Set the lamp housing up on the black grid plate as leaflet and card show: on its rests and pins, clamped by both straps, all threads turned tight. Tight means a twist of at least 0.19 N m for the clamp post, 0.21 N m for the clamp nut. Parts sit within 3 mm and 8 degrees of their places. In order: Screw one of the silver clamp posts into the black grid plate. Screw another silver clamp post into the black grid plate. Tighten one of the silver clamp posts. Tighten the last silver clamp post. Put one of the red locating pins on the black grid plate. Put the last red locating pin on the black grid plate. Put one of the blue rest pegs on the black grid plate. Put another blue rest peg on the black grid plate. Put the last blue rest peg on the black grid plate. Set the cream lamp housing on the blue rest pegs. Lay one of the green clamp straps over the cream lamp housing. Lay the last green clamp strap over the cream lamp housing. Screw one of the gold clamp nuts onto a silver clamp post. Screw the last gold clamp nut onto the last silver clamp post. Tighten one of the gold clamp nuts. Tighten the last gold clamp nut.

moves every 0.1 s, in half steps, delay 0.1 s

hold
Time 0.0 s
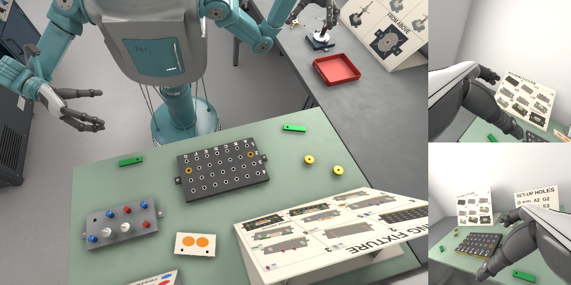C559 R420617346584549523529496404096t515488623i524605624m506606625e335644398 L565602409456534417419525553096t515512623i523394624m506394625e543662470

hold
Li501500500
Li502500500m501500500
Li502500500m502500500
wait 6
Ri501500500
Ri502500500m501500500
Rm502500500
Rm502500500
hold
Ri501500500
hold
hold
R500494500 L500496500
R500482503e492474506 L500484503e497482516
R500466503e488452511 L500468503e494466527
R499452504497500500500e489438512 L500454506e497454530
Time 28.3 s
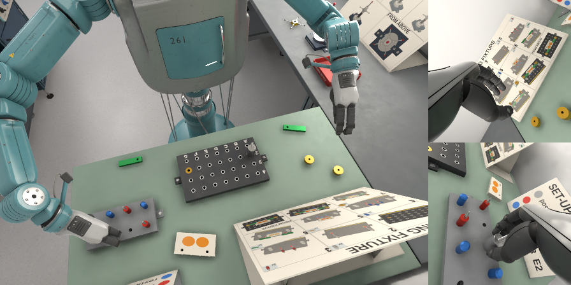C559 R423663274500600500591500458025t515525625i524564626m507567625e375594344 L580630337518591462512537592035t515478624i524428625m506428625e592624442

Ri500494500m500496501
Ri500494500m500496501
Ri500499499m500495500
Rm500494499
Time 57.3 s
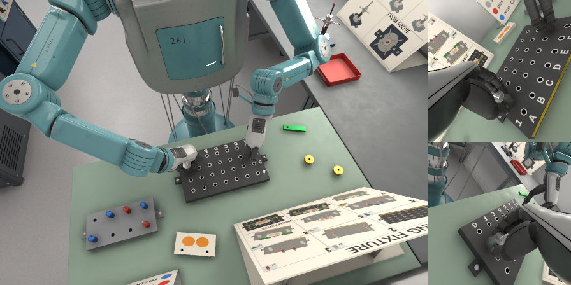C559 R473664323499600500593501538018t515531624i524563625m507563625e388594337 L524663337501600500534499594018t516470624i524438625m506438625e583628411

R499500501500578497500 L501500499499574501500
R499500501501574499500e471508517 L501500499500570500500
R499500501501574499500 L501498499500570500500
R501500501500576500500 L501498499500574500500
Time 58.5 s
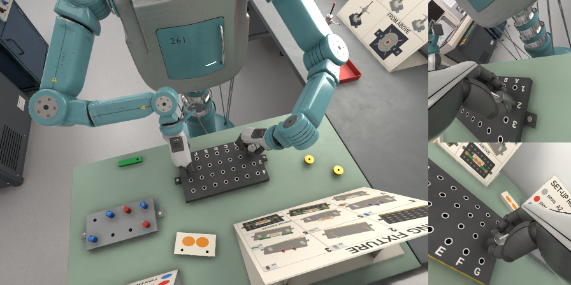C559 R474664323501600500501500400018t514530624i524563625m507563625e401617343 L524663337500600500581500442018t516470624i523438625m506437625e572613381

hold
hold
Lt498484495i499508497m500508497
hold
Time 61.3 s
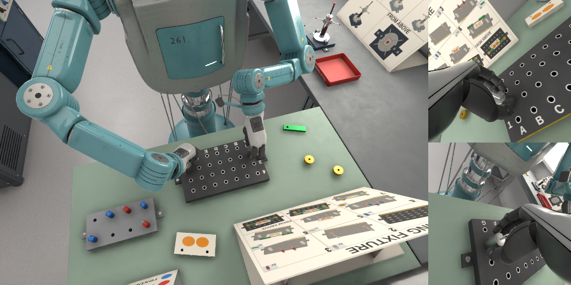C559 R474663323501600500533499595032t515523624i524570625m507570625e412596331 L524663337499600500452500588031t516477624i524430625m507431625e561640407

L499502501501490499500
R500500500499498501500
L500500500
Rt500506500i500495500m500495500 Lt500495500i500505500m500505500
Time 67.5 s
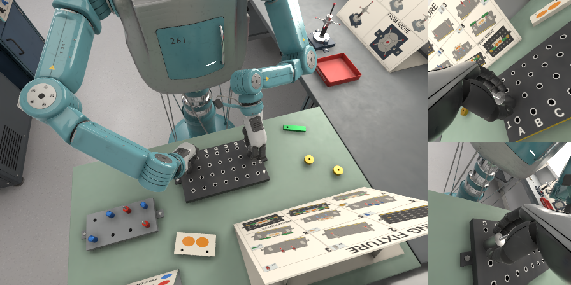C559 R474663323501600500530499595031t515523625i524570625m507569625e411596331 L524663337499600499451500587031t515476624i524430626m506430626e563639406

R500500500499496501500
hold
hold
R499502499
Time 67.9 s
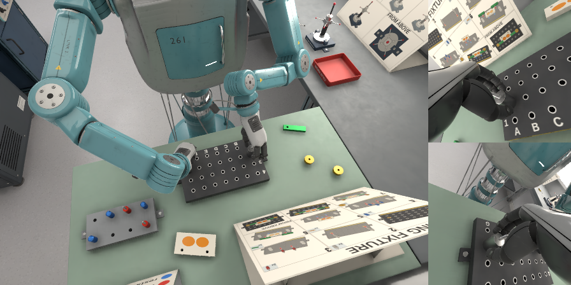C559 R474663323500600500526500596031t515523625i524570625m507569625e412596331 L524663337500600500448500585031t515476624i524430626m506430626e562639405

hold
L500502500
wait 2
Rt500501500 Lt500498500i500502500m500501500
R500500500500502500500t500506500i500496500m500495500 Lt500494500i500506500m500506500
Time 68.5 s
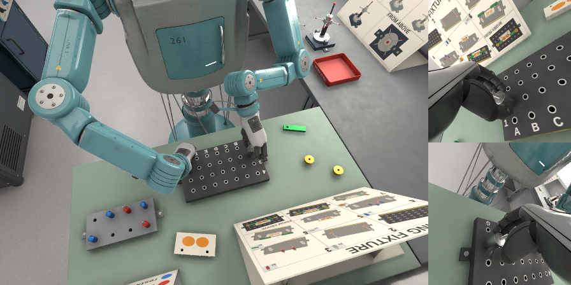C559 R474663323500600500527500596031t515523624i524570625m507569625e412596331 L524663337500600500448500586030t515476624i524431626m506431626e562639406

R500500500500504500500 L500500500500502500500
R500500500500504500500t500505500i500495500m500495500 L500500500500504500500t500495500i500506500m500506500
Rt500505500i500495500m500495500 L500500500500504500500t499500500i500506500m500506500
R500500500500504500500t501500500i500495500m499500500 Lt500494499i499504499m500503499
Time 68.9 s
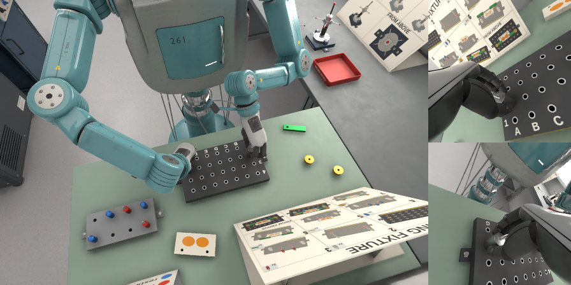C559 R474663323500600500529500596021t515528625i524565625m507565626e412596331 L524663337500600500450500587021t515472625i524437626m506436626e563639406

R500500500500510500500t501506499i499498500m499497499 L500500500500510500500t501481494i498509497m500508496
R500500500500544500500t502519494i498493497m499491496 L499502501500544500500t503469488i498514494m499513493
R500502500500582500500t502525491i498490496m500488495e423496511 L500500500500580500500t503467485i498516493m499515492e579464522
R500500500500602500500i498489496 L500500500500598500500t503467486i497517494m499516493
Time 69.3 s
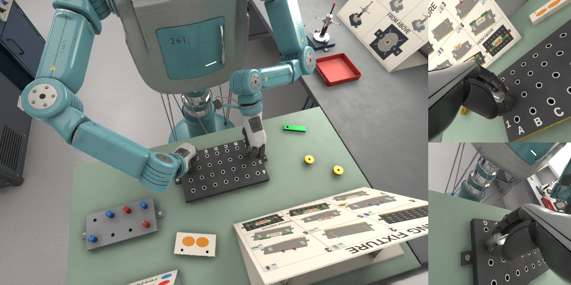C559 R473663323500600499557501582018t515531624i524563625m506563625e403596333 L524663337500600500478500598017t516470624i524438625m506438625e571636408

R499500501500604500500t503525490i498488496m500488495 L500500500500600500500m500516493
R499500501501596499500t504528488i497486495m499486494e425482521 L500498500499594501500
R500500500500588497500t504531487i497485495m499484493 L500500500500586503500
R500500500500582500500 L500500500501580501500
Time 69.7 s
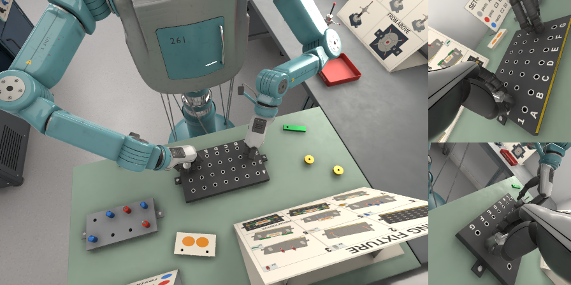C559 R473664323499600500597501525017t515531624i524563625m506563625e387592337 L524663337500600500545500589017t516470624i523438626m506437625e586625410

R500500503500578500500e467506519 L500500500500576500500
R500500503501576499500e468546530 L500500500500572500500
R500500503501582499500e475580542 L500500500500578500500
R500500500500592500500e494588540 L501500499501588501500
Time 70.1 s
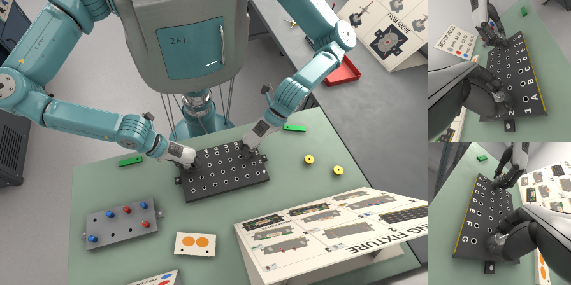C559 R473663324500600500595500469017t513531624i524563625m506564625e381600342 L524663337500600500585500552017t516470624i523438626m506438625e589617404

R500500500500602500500 L501500499500596500500
R500500497500606500500 L500500500500600500500
R498500496499608501500t510530487 L500500500500602500500
R498498496499608501500t513530487m498482492 L500500500501602499500
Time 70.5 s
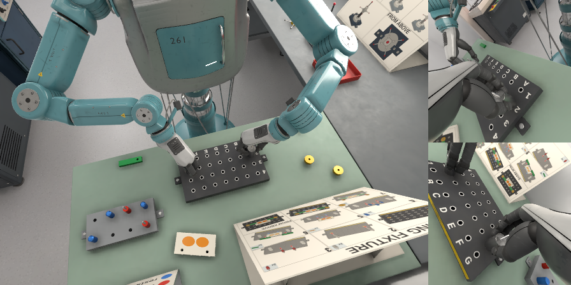C559 R474664324500600501549500413015t506532623i524560625m507565625e388615347 L524663337499600500599501484017t518470624i523437626m506438625e582614391

R496498496499582501500t516530487e567540500 L499500501501578499500
R494498497499542501500 L500500503501538499500t497468486i498519493
Rt519530487
Rt520530487 Lt493468486m500513493
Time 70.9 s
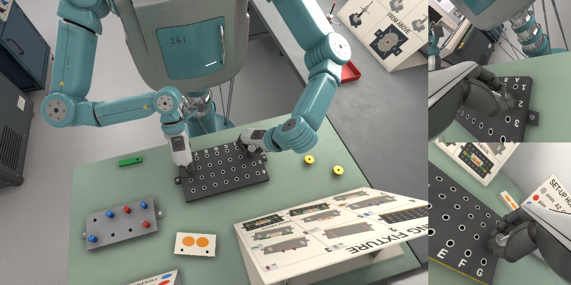C559 R474664324501600500515500401014t504533622i525559624m506565625e396620347 L524663336499600500587501451016t523469624i524437626m506440625e576612383

hold
Rt522530487m499481491 L502500504500518497500t492468486
L502500504500546497500
Rt523531486 L502500504500548497500t491468486i497518493
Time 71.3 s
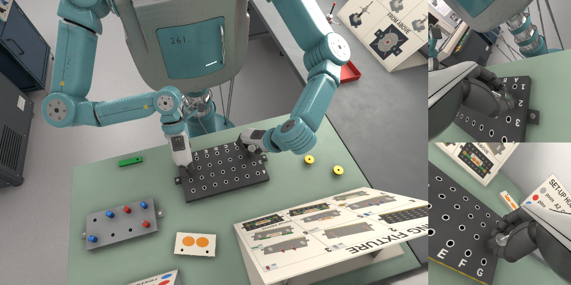C559 R474664324501600500515500401014t505533623i525559624m506565625e396620347 L524663336499600500579501439016t523469624i524437626m506440625e573611381

hold
Rt524531486i496488495 L504500504501508499500t489468486m500512494
hold
hold
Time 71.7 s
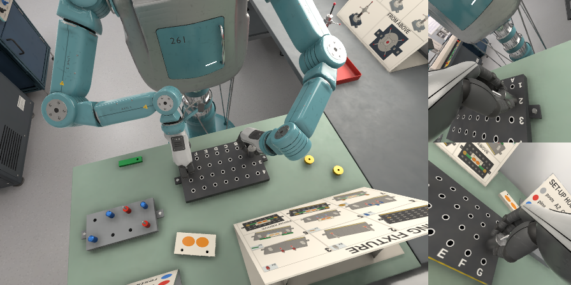C559 R474664324501600500515500401014t506533623i525560624m505565625e396620347 L524663336499600500573501431016t523469624i524437626m505440625e571610379

Rt521528488i496487494m500485493 L503500505500502497500t487469486
Rt521522491i497490496
Rt520513497i497503501m499482486
Rt512488504i496524504m499474469 Lt485469486
Rt505468502i494537501m500477460
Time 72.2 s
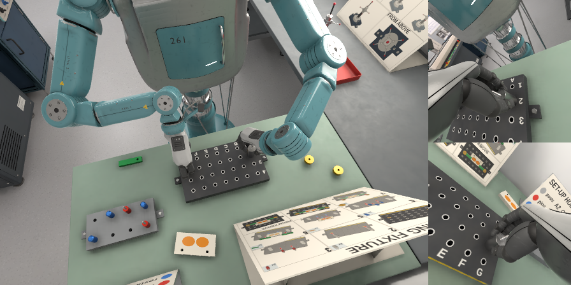C559 R473663323500600500514500401017t513530624i524564626m504559621e396620347 L524663336499600500573501431016t523469624i524437626m505440625e571610379

Rt499461499i493536498m502489461
Rt498469497i495522496m501500479
Rt500484497i496510497m501501492
Rt500493498m500501496
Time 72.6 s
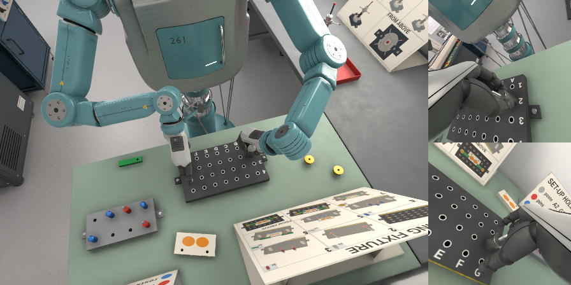C559 R473663323500600500514500401066t515492624i517603625m506542578e396620347 L524663337499600500573501432016t522469624i524437626m505440625e571610379

hold
Rm500501498
hold
Rt500503501i500492502 Lt492476491i498513496m500509496
R501498501t500509502i500486502 L502498504t496493498i499504499m500503499
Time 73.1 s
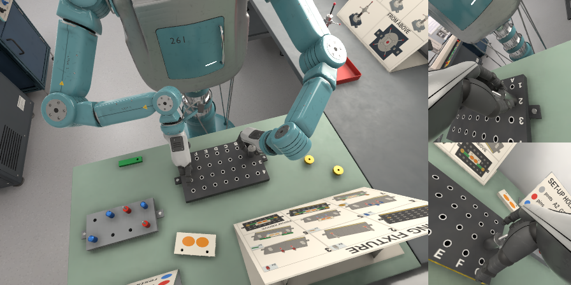C559 R473663323500600500514500401072t515487623i515605624m506543575e396620347 L524663337499600500573501432016t522469624i524437626m505440625e571610379

Rt500511501i500485501 Lt500501500i500499500m500499500
Rt500511501i500489500 Lt500501500i500499500m501498500
R500498500t500510500i500490500 L503498503t499501500i500498500m500497500
Rt500511500i500489500 Lt499501500i500497500m500498500
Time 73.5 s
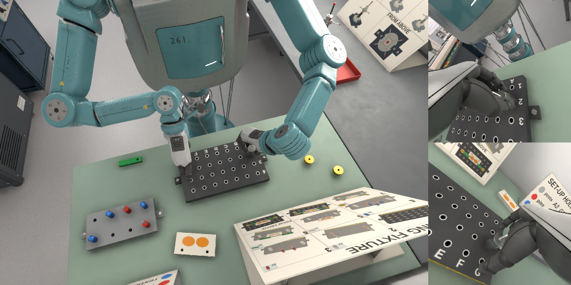C559 R474663323500600500514500401050t515500625i515587626m506543575e397620347 L524663337500600500572501431020t523472625i524435626m505438626e571610379

R500496500t500510500i500489500 L500494500t498505500i500494500m500493500
R500488500t500510500i500489500 L500472500t496509500i500492499m501488499
R499476499t500510500i500494500 L504446501497498500500t495507500m501490499
R496462496499502499500t500509500i500496500 L514434502493494502500t495504500m501496500
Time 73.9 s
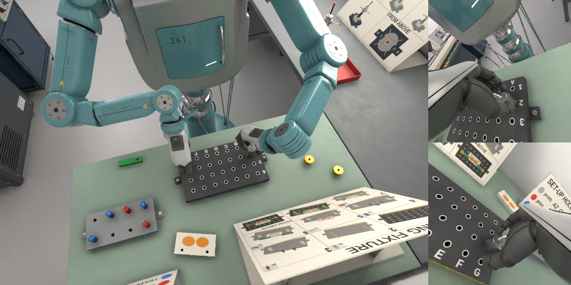C559 R474661323500600500514500401031t515512625i515574626m506543575e397619346 L524659337500600500572500431034t520478625i524428626m505428625e573608379

R494454492494504497500t500509500 L524438503489488501500
R488454484491506495500t501506499i501490498m500500499 L537456506482482500500
R482462476487510494500t500501500i500499500m500501500 L547472507476476503500t499500500i499500500
R475476467482514490500t500501500m500501500 L554482508473474503500t499500500
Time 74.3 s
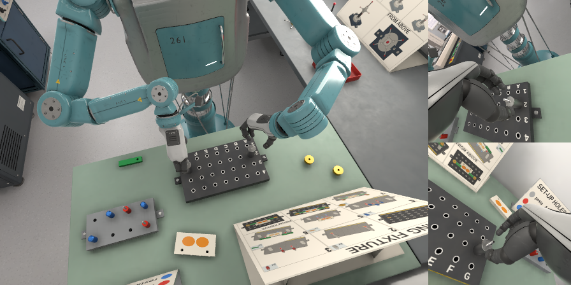C559 R472652320503600495510495401018t516522624i516567625m506543574e394617345 L530648338500599489579493439039t516480625i524426625m506427625e584606387

R472490462479516487500m500500501 L554486508472472502500e565488571
R469498459477516487500 L554488508472472502500
R468500458477518487500e465496515 L556486510473474503500
R466502457478518486500m500500499e468496515 L560486508478472504500
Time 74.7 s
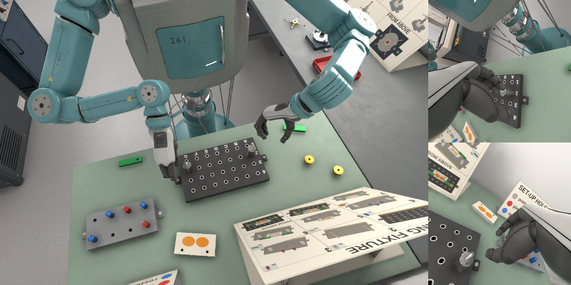C559 R466650312510597479498479402020t515522625i516571626m506544575e387616348 L542645339503595469590483459039t515480625i523426625m506427625e596603403

R468502455481518486500 L564484506482468502500
R468502452489518485500 L570482506489466503500
R466500451496516483500 L574480507492464506500
R465500450505516480500 L578480506496462507500
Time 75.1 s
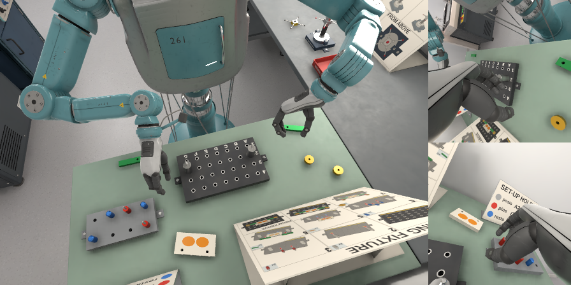C559 R459650301517593467482470406020t516522625i516571626m506544574e382616351 L557641340510591459597482483039t515480625i523426625m506427625e604599417

R464500447510516480500 L575480506497464506500
R463500445516516479500 L565484505499470504500
R464502447519514479500 L548488503499476504500
R466508451519512482500e484480497 L527494500
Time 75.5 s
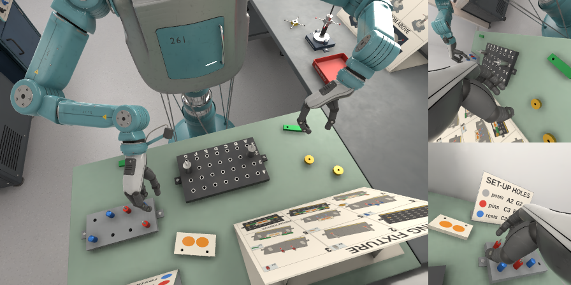C559 R452650290527592473468482407020t516522625i516571626m506544574e377613352 L571637341516591461599486507039t515480625i523426625m506427625e607594427

R471516455516512482500e490484496
R475528462512510487500 L500500500
R481538473509508490500
R489548485505504494500
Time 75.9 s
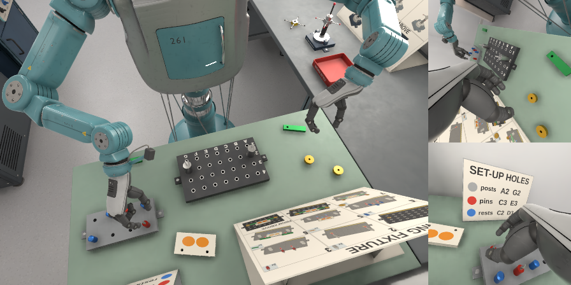C559 R447655282536591481459497409020t516522625i516571626m506544574e376611352 L574636341516591461599487511039t515480625i523426625m506427625e607594427

R494552492503502497500
R497548497
R500536500
R501520501
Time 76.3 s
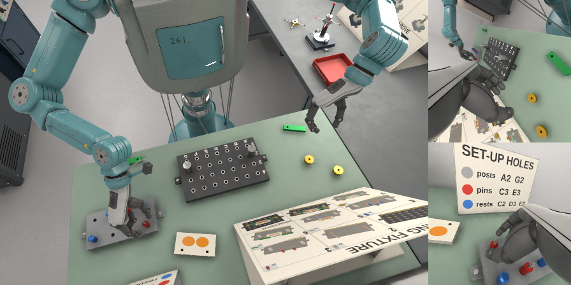C559 R445665280538591482458500409020t516522625i516571626m506544574e377615353 L574636341516591461599487511039t515480625i523426625m506427625e607594427

R500506500
hold
hold
R500500503t500504500i500496500
R502500504t500506500i500494500
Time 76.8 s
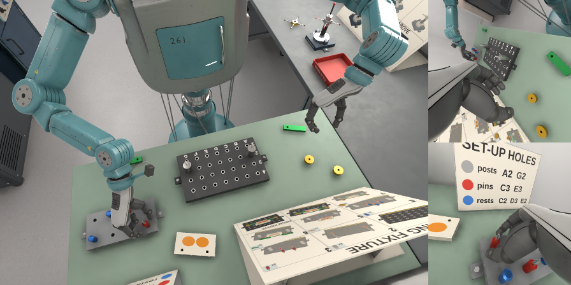C559 R446666280538591482458500409020t516522625i516571626m506544574e378615354 L574636341516591461599487511039t515480625i523426625m506427625e607594427

Ri500494500
Rt500505500i500494500
Rt499505500i500493500
Rt499505500i500493500
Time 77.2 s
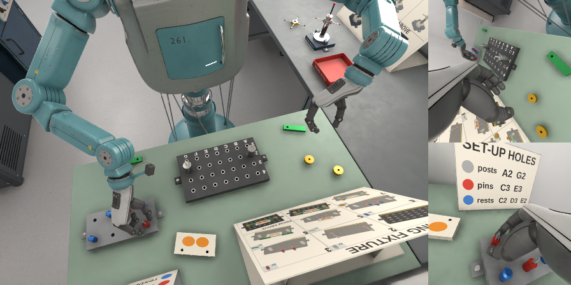C559 R446666281538591482458500409009t516529625i516563626m506544574e378615354 L573636341516591461599487511039t515480625i523426625m506427625e607594427

Rt500505500i501493500
Rt500501499i500497499
Rt501505498i501494497
R499502501t501509497i501490496m500500497
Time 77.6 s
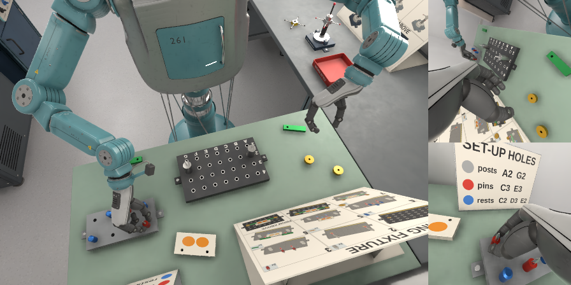C559 R446666281538591482458500409005t515531625i516559626m506544574e378615354 L573636341516591461599487511039t515480625i523426625m506427625e607594427

Rt501512496i502489496
R500500500t501512497m500500497
Rt501511497m500500497
R500496500m500500497
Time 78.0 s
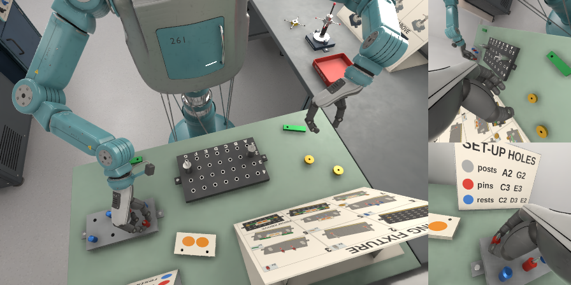C559 R446666281538591482458500409004t515532624i516558625m506544571e378615354 L573636341516591461599487511039t515480625i523426625m506427625e607594427

R500474500m500500497
R504454504
R524450516500496500500m500500497
R547458531500492500500e510492485
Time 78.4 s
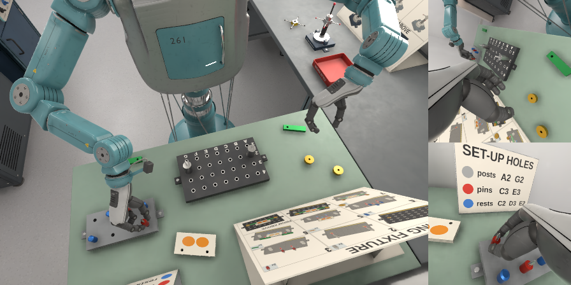C559 R446660282538591482458500409004t515532624i516558625m507544568e377613353 L573636341516591461599487511039t515480625i523426625m506427625e607594427

R569476546500488500500e525504484
R582490555500486500500m500500497e539516486
R590498559501486499500e548524489
R590500559500486500500e553526489
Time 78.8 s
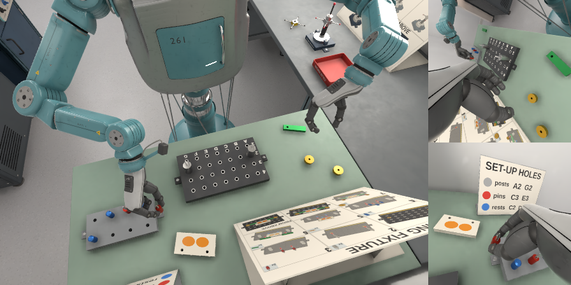C559 R461656292539591485466499406004t515532624i516558625m507544564e384616350 L574636341516591461599487511039t515480625i523426625m506427625e607593427

R588500560500486500500e556526488
R588500560500486500500e560524490
R590500559500486500500e565522491
R590500559500486500500e569522492
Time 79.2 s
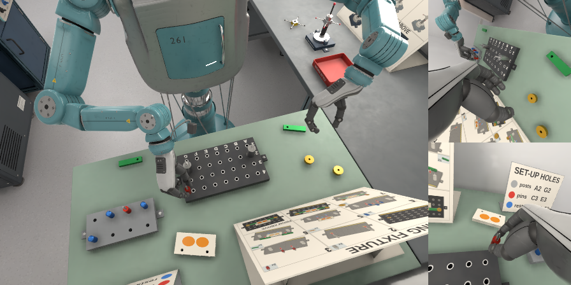C559 R481656305541591489476499403004t515532624i516558625m507544563e397621348 L573636341516591461599487511039t515480625i523426625m506427625e607593427

R588500560503486500500e572520495
R588500560501486499500e572516497
R585502558500486500500
R577508552500486500500
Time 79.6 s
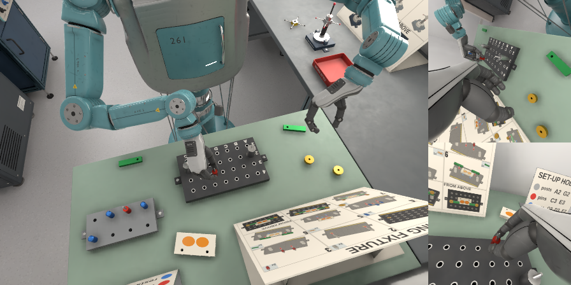C559 R499656318542591494486500401004t515532624i516558625m507544563e412625347 L574636341516591461599487511039t515480625i523426625m506427625e607593427

R552524535
R525536517500496500500
R507528507
R501510501
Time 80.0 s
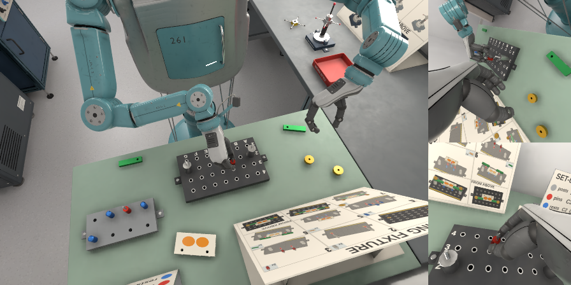C559 R509661324542591496491500400004t515532624i516558625m507544563e418628350 L573636341516591461599487511039t515480625i523426625m506427625e607593427

hold
hold
R501504499501500501500
R503506497503500503500
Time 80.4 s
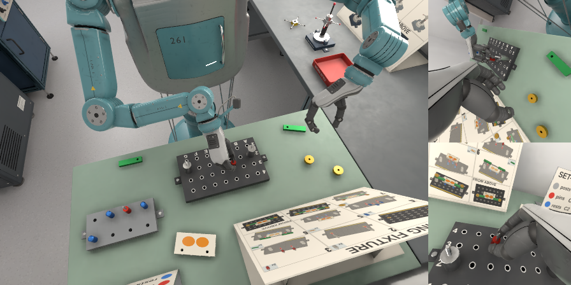C559 R509662324541591497492500400004t515532624i516558625m507544563e418628350 L573636341516591461599487511039t515480625i523426625m506427625e607593427

R501506496
R500506497
R500508500
R500510500
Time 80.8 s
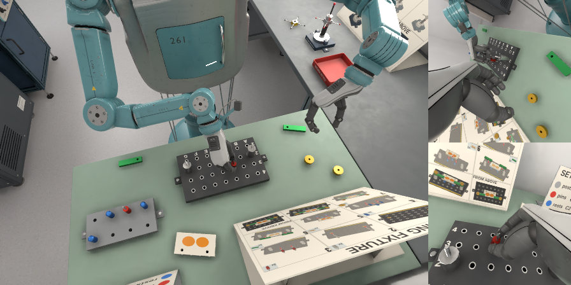C559 R509663324541591498492501400004t515532624i516558625m507544563e419628350 L573636341516591461599487511039t515480625i523426625m506427625e607593427

R500512500
R500512500
R500512500e500498497
R500510500
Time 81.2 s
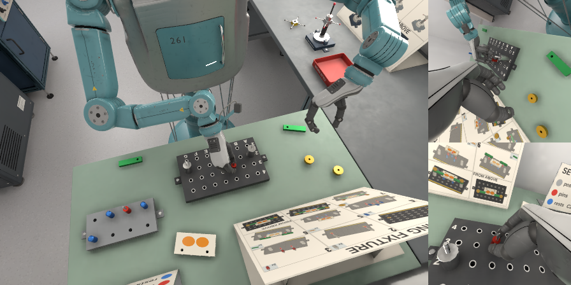C559 R509666324541591497491501400004t515532624i516558625m507544563e419629350 L573636341516591461599487511039t515480625i523426625m506427625e607594427

hold
R500502500
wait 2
Rt501506499i501495499
R500498500t501500500i500499500
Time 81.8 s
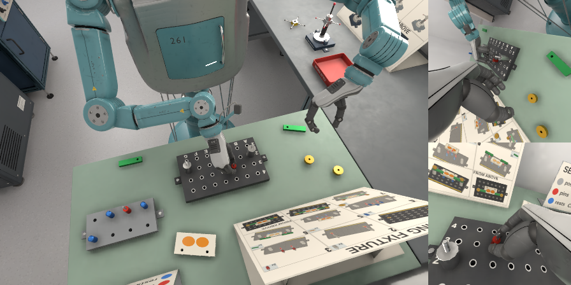C559 R509666324541591497492501400004t515532624i516558625m507544563e419629350 L573636341516591461599487511039t515480625i523426625m506427625e607594427

Rt500499500i500501500
Rt500498500i500501500
Rt500498500i500502500
R500496500t500497500i500503500
